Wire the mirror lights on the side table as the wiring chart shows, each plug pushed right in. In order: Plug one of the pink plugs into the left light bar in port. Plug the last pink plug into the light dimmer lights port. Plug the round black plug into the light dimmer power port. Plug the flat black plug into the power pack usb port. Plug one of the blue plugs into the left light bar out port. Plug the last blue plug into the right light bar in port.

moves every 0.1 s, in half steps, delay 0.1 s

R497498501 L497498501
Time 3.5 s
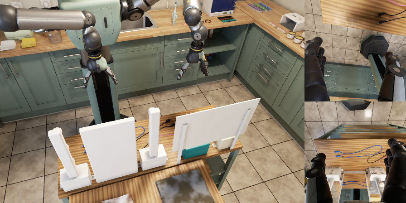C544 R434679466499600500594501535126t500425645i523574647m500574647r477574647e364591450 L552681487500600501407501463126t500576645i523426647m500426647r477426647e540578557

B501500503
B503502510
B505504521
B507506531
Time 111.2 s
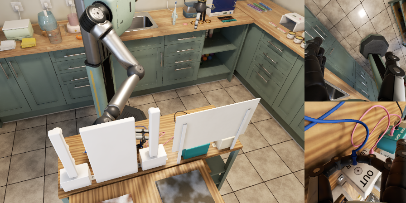C544 R487741417574567498566428519005t500486628i523588641m500509630r477577646e475688501 L583680642500600501462501407126t500576645i523426647m500426647r477426647e524578682

Ri500497502r500501500
R498498498500498500500i500496502
R505494490498492494500
R509492483497490490500i500499500
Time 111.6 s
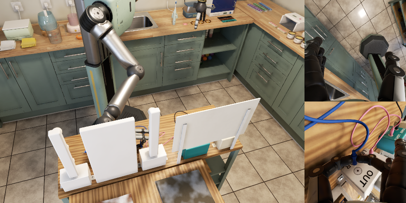C544 R487741416574567499566428520005t500486628i523584643m500509630r477577646e475688501 L583681642500600501462501407126t500576645i523426647m500426647r477426647e524578682

R507494480499492492500i500498501
R505498482
R503498484i500497502r500500499
R505500488
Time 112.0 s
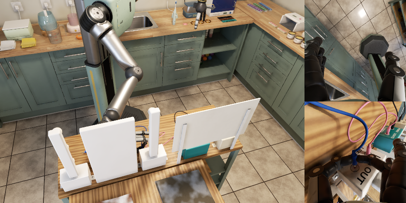C544 R489740412577564502561425524005t500486628i523582644m500509630r477577646e474686495 L583680642500600501462501407126t500576645i523426647m500426647r477426647e524578682

R505500488
R503500490i500500499r500501500
R501498492
R501496490t500508495i500501499m500487493
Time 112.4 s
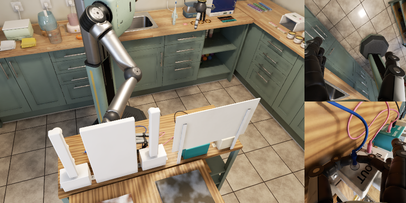C544 R490740410577564502561425524005t500486628i523580645m500509630r477578645e472686493 L583680642500600501462501407126t500576645i523426647m500426647r477426647e524578682

R501496488t500510494i500498501m500485491
R501498490t500511493m500483489
R501498488t500513492m500481487
R503496486t500514491m500479485
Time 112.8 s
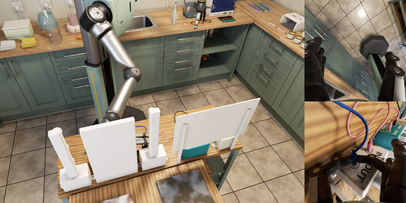C544 R490740409577564502561425524005t500486628i523579645m500509630r477578645e471686492 L583681642500600501462501407126t500576645i523426647m500426647r477426647e524578681

R503496482498502500500t500515490m500478484
R503496480
R503496480
R504496478
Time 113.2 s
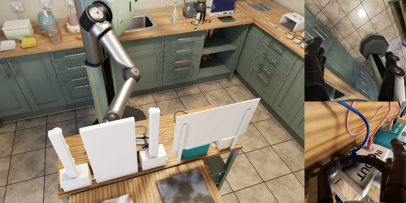C544 R491740408577564502561425524005t500486628i523578645m500509630r477578645e471686491 L583681643500600501462501407126t500576645i523426647m500426647r477426647e524578681

R504496478
hold
R501496482
hold
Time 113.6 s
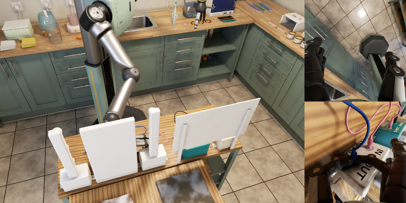C544 R491740407577563502561425524005t500486628i523578645m500509630r477578645e470686490 L583681643500600501462500407126t500576645i523426647m500426647r477426647e524578681

Rt500511493m500482488
R499496492t500504498m500493497
R496496498t500499500m500499500
R496496504m500501500
R493496508t500499500
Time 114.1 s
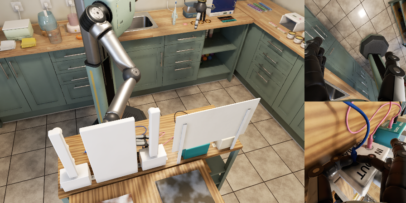C544 R491740407577564501562425524007t500485628i523578645m500509631r477578645e471686491 L583681642500600501462501407126t500576645i523426647m500426647r477426647e524578681

R487492509t500499500m500501500
R479484511t500497499m500503499
R477466518498506506500t500493500i500508496m500508500r500508496
R474452530495514512500t500494500i500514492m500508500r500514492
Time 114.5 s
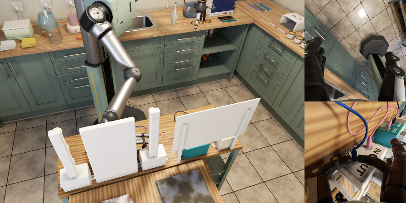C544 R488738408577564500562425524010t500484628i523578645m500511630r477578645e472686491 L583680642500600501462501407126t500576645i523426647m500426647r477426647e524578681

R469448536495522516500t500497501i500517489r500517489
R461450535495528518500i500516489r500515490
R454460529497530520500i500511492r500511492
R448468524499530520500i500507495m500501500r500507495
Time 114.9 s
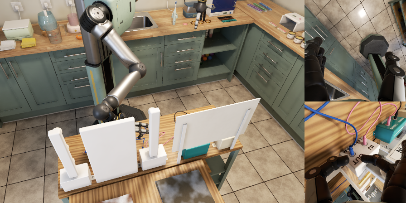C544 R481727416566573484575435514021t500479629i523596634m500518630r477596635e478688505 L583681642500600501462501407126t500576645i523426647m500426647r477426647e524578681

R445480518501530518500i500504496r500505496
R439486516501532518500i500503498
R437492514503532518500r500502498
R435498512505532516500
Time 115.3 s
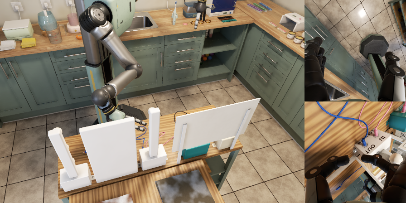C544 R468723420549582471585447495022t500479629i523602630m500519631r477602630e472697517 L583681642500600501462501407126t500576645i523426647m500426647r477426647e524578681

R431504507507532517500
R430506503507532517500
R430510501507532515500
R430514501507534515500
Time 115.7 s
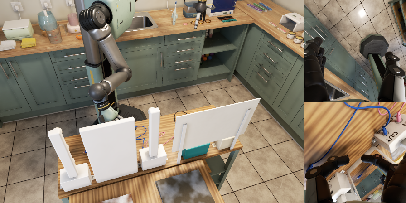C544 R453724421530589465586459471022t500479629i523602629m500519631r477602629e456707522 L583681642500600501462501407126t500576645i523426647m500426647r477426647e524578681

R432516499509534515500
R432518497509532515500
R436520494509532513500
R436522494511534513500
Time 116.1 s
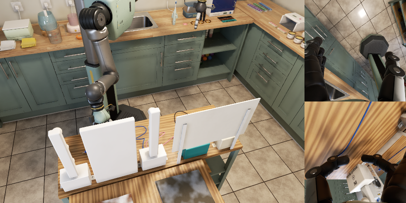C544 R438728421511593466580471447022t500479629i523602629m500519631r477602629e436713522 L583681642500600501462501407126t500576645i523426647m500426647r477426647e524578681

R440522492511534513500
R445522488511532513500
R453520485511532513500
R457520485511532513500
